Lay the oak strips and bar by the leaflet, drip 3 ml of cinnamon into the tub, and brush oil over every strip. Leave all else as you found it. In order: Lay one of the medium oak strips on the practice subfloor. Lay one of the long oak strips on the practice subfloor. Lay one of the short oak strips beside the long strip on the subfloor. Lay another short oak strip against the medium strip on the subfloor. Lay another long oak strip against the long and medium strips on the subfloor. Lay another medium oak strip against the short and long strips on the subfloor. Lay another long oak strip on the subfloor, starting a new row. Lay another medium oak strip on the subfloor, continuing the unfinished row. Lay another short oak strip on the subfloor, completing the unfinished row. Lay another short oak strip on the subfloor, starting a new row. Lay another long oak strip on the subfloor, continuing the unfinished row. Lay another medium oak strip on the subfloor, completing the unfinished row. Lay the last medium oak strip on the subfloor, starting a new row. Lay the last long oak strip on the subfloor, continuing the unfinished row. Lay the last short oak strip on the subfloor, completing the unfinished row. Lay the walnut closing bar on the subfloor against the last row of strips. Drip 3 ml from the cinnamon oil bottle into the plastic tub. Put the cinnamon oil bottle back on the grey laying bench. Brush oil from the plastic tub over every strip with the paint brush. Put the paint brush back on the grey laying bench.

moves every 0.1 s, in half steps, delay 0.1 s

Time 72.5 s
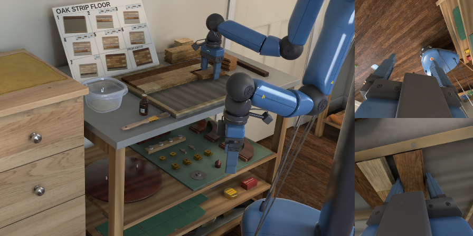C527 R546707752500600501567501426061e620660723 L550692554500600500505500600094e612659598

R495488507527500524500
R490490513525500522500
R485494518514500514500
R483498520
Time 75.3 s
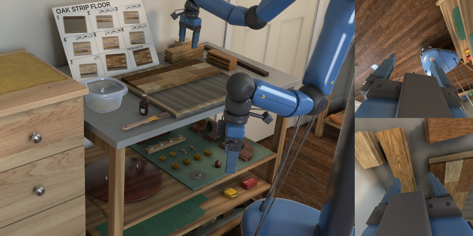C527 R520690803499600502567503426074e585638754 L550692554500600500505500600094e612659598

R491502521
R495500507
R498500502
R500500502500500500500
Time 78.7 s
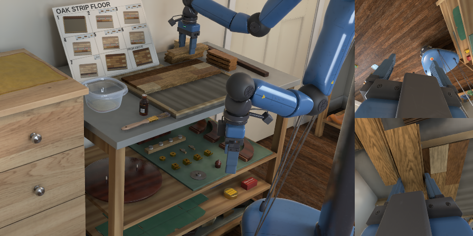C527 R520693780500600501567501426056e590646742 L550692554500600500505500600094e612659598

R504504393
R498504394
R494504394
R490504395
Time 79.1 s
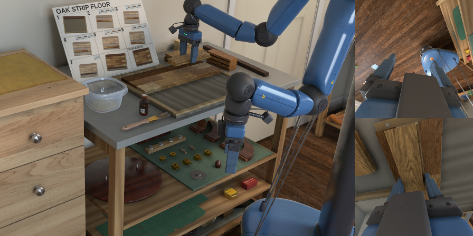C527 R521694757500600501567500426056e595651731 L550692554500600500505500600094e612659598

R483506398
R477506397
R473506399
R471506400
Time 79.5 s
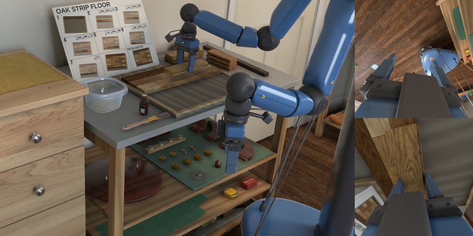C527 R518695734500600501567500425056e595652723 L550692554500600500505500600094e612659598

R468508402
R466506402
R468508406
R476514430
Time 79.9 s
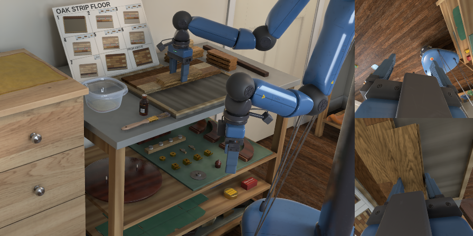C527 R511697712500600501567500425056e590650716 L550692554500600500505500600094e612659598

R486518457
R493514481
R497506493
R500500498500498500500
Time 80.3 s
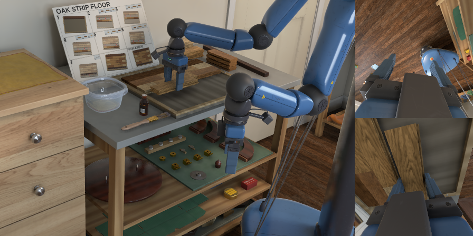C527 R507701701500600500567500425056e586647711 L550692554500600500505500600094e612659598

R500498498
hold
hold
hold
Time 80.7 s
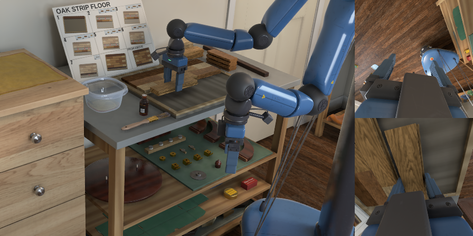C527 R507701700500600500567500426056e586647711 L550692554500600500505500600094e612659598

hold
hold
hold
R502498502
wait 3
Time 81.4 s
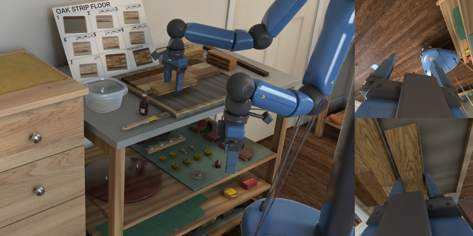C527 R507701701500600500567500426056e586647711 L550692554500600500505500600094e612659598

R502510498
R503520496
R503524496
R498520498
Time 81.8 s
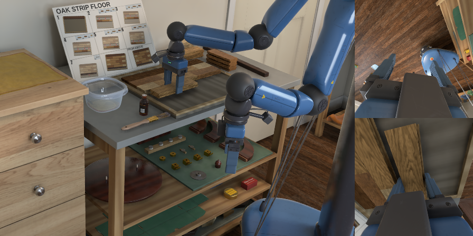C527 R507704700500600500567500426056e586648711 L550692554500600500505500600094e612659598

R495512495
R493506495500500500510
R497502495500500500505
hold
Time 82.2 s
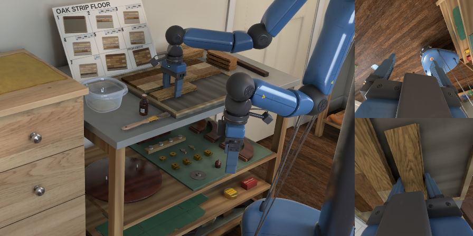C527 R506707699501600500567500426056e585647711 L550692554500600500505500600094e612659598

hold
hold
R500500502
R500498502502500502500
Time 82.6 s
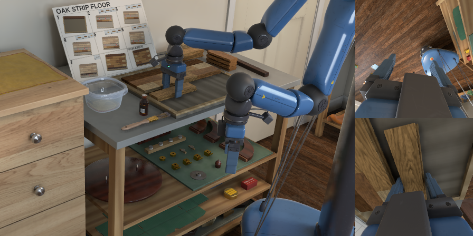C527 R506707699500600500567500426061e585647711 L550692554500600500505500600094e612659598

R499494504512500512500
R499490508523500522500
R494488511527500524500
R490490513525500522500
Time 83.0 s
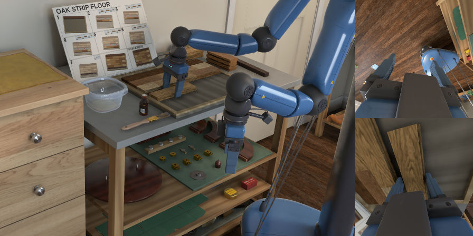C527 R506706700489599512566516427061e590649710 L550692554500600500505500600094e612659598

R485494516514500512500
R483498520
R485502518
R488502514
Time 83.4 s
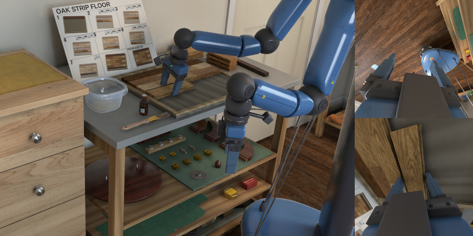C527 R503705704482596520565527429061e592650709 L550692554500600500505500600094e612659598

R493498509
hold
R497498504502500502500
hold
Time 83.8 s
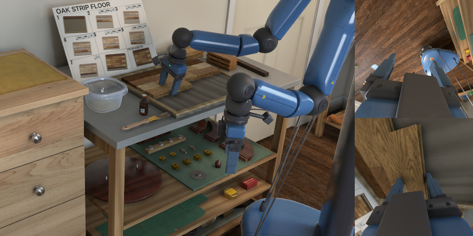C527 R502705705482596520565527429062e591650709 L550692554500600500505500600094e612659598

R498498502
R503498496
R507496491
R509490491
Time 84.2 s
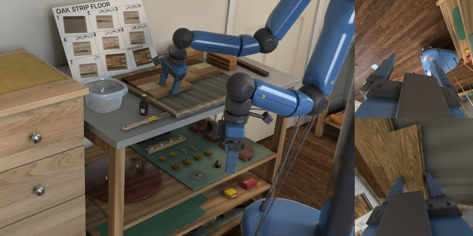C527 R502705704482596521565528429061e591650709 L550692554500600500505500600094e612659598

R507482495500500500513
R508464503500496500500
R514452516500490498500
R530464545499478494500
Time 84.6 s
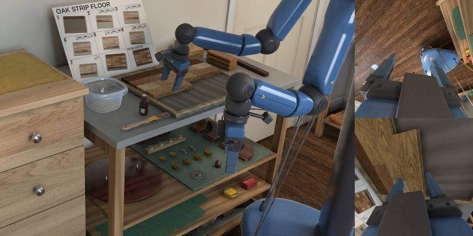C527 R504698704481596520566528431067e593651709 L550692554500600500505500600094e612659598

R543482573499466492500
R551490587499458492500
R555490589501456492500
R555492587502456490500
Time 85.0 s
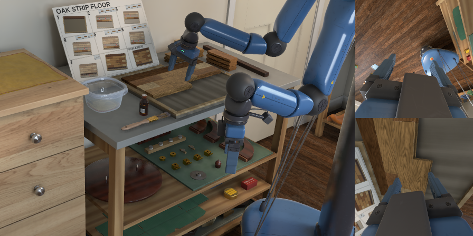C527 R514694720481597515584523451074e601655715 L550692554500600500505500600094e612659598

R554492585500458490500
R553492587500458490500
R555494589502456490500
R555494587501456492500
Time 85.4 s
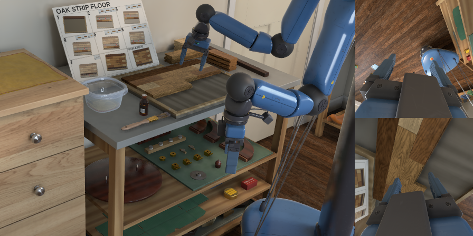C527 R526692740484598509597517482074e609658721 L550692554500600500505500600094e612659598

R555494587501456492500
R555494587502456490500
R555494589500456490500
R553496589500456490500
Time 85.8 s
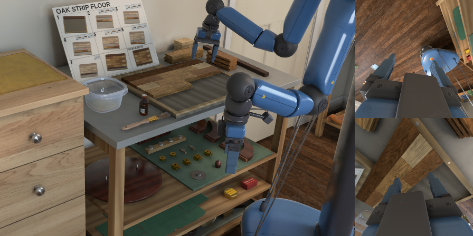C527 R538691760488599504598511515074e614659726 L550692554500600500505500600094e612659598

R553496589502456490500
R555496589502456490500
R555496589501456492500
R551496587503458492500
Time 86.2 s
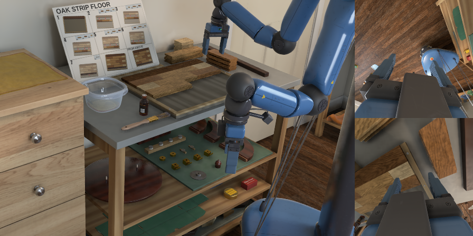C527 R550690780494600501588505547074e614658732 L550692554500600500505500600094e612659598

R548498580503462492500
R537502560503470494500
R525504538501480494500
R511502520501490496500
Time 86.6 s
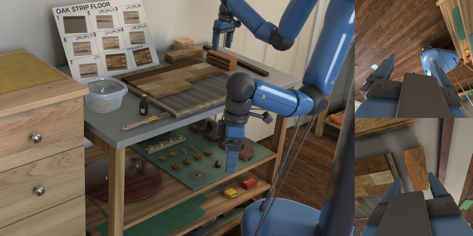C527 R560690795498600501573501568074e613656739 L550692554500600500505500600094e612659598

R503500509
R502500502
hold
hold
hold
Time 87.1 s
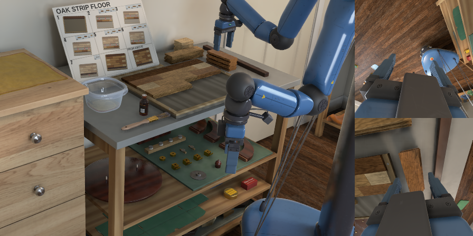C527 R561691797499600501571500570074e613656740 L550692554500600500505500600094e612659598

R500500500
hold
hold
R500500500
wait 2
R500524498
R503546496498500498491
R503548496
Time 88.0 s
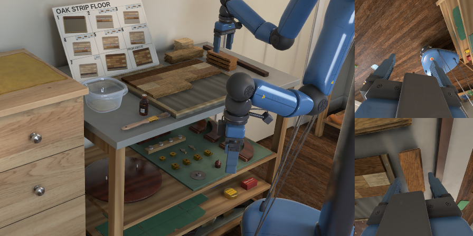C527 R561695796499600501571500570074e613656740 L550692554500600500505500600094e612659598

R500536500
R500520500
hold
R502500498
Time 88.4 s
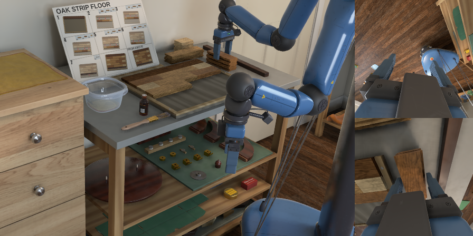C527 R561701796500600500571500570065e614657739 L550692554500600500505500600094e612659598

R502500500500500500460
R500500500500500500460
R500500500500502500490
R500500500500502500490
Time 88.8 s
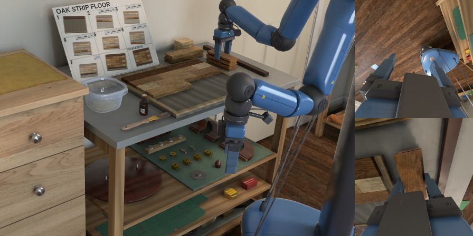C527 R561701796500600500571500570056e614657739 L550692554500600500505500600094e612659598

R500500500500500500490
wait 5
R497480491500506500500
R493464477500516500500
R485474453500532500500
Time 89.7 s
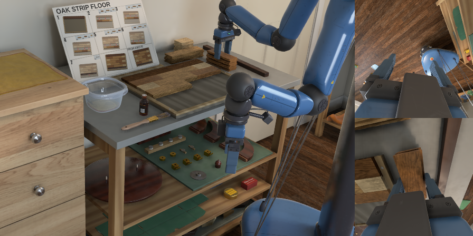C527 R561700796500600500573500569056e614657739 L550692554500600500505500600094e612659598

R478492430500548500500
R473498413500560500500
R470500404500566500500
R468502402500570502500
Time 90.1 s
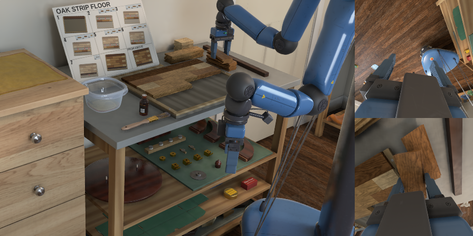C527 R556696781500600501592499540056e616658732 L550692554500600500505500600094e612659598

R468502402500570502500
R468502402498570502500
R468504402498570502500
R468504402498570500500
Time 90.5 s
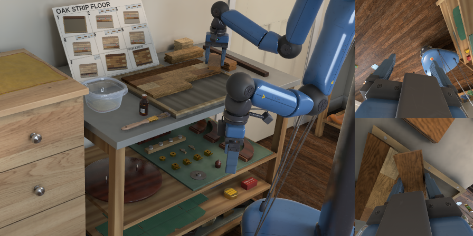C527 R549697759500600501599500487056e619660725 L550692554500600500505500600094e612659598

R468504404500568500500
R471504413500562502500
R477504428498552502500
R485510451498536502500
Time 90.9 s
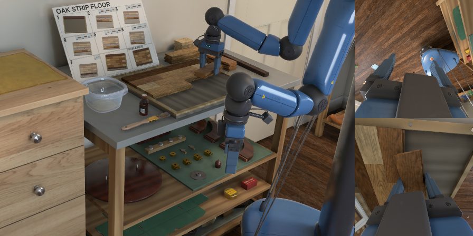C527 R543698738500600501580500440056e618660721 L550692554500600500505500600094e612659598

R490516474500522500500
R496514487500510500500
R497506495
R498502498
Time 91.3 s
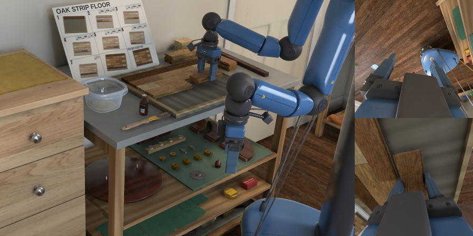C527 R541701731500600501567500426056e618660720 L550692554500600500505500600094e612659598

hold
hold
hold
R502510500
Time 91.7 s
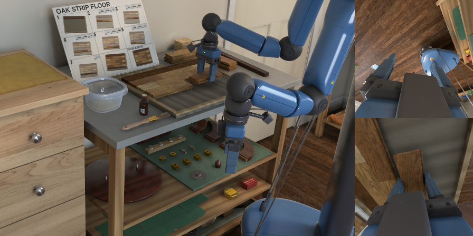C527 R540701730500600500568500426056e618660720 L550692554500600500505500600094e612659598

R502522500
R500526498
R499522496
R495512495
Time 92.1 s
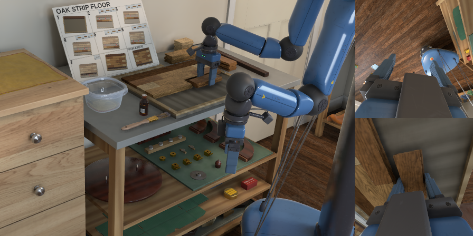C527 R540706730500600500568500426056e618660720 L550692554500600500505500600094e612659598

R495506495500500500510
R497502495500500500506
R498500498
hold
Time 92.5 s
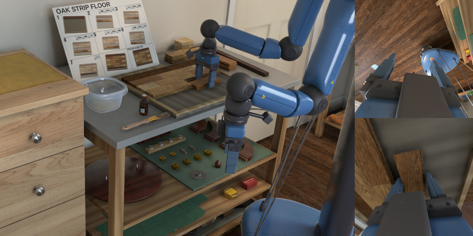C527 R539707729500600500568500426066e618660720 L550692554500600500505500600094e612659598

hold
hold
R500498502502500502500
R499492504510500512500
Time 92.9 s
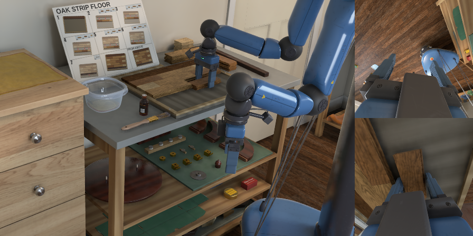C527 R539707729500600501568500426062e618660720 L550692554500600500505500600094e612659598

R497488508521500519500
R495488509527500524500
R490490513525500522500
R485494516516500515500
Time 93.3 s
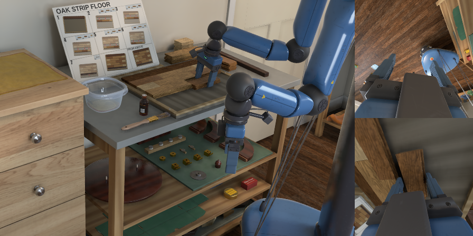C527 R538705731485598516566522428062e625661718 L550692554500600500505500600094e612659598

R483498520505500505500
R485500518
R488500514
R493500507
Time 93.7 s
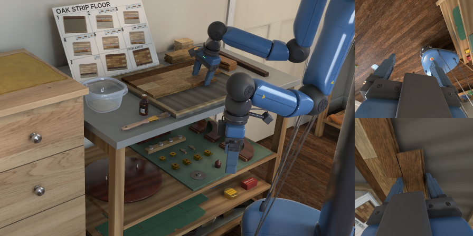C527 R535705735482596520565528429062e625661718 L550692554500600500505500600094e612659598

hold
hold
hold
R503498496
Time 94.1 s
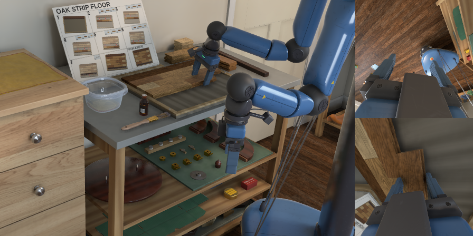C527 R535705735482596520565527429063e624661719 L550692554500600500505500600094e612659598

R507498491
R509492491
R507482495500500500506
R501460506
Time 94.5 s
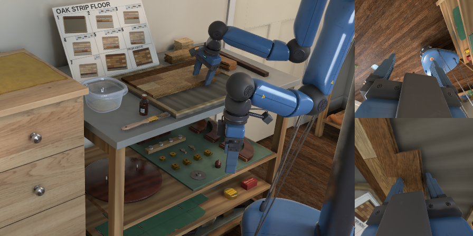C527 R536703734482596520565528429062e625661718 L550692554500600500505500600094e612659598

R496444526
R491448559
R484462589498500498500
R482468603498498498500
